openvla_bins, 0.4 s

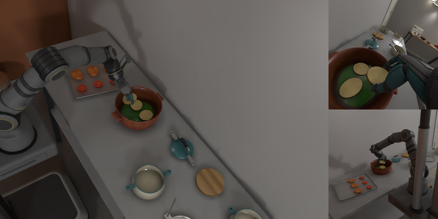R -153 -51 1260, 11 52 85, 44 74 -51, 34, tips 13 7 105, 12 69 105, 5 38 53. Base. Camera 1082, 15 -62 -77

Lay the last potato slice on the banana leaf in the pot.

129 129 128 128 128 128 60 128 128 128 128 128 128 128 128 128 128 128 128
